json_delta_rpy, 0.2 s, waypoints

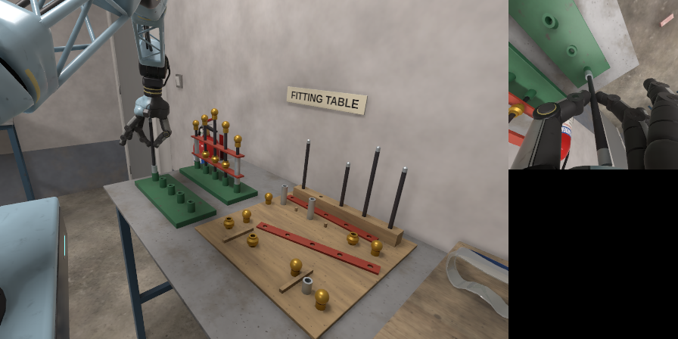R 444 783 178, -7 16 -99, -87 48 13, 5, tips 0 -16 175, 30 95 176, 0 12 177, -30 94 176. Camera 219 -256 466, 52 78 -36, 84 -54 4

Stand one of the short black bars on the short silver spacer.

{"arm": {"position": {"x": 0.8, "y": -0.2, "z": -13.4}, "rotation": {"roll": -0.3, "pitch": -0.4, "yaw": 0.0}, "grip": 0.00, "thumb": {"thumb_x": 0.0, "thumb_y": 25.6, "thumb_z": -12.8}, "index": {"index_x": 0.0, "index_y": 0.3, "index_z": -0.1}, "middle": {"middle_x": 0.0, "middle_y": -39.1, "middle_z": -24.0}, "ring": {"ring_x": 0.0, "ring_y": 0.1, "ring_z": -0.1}}}
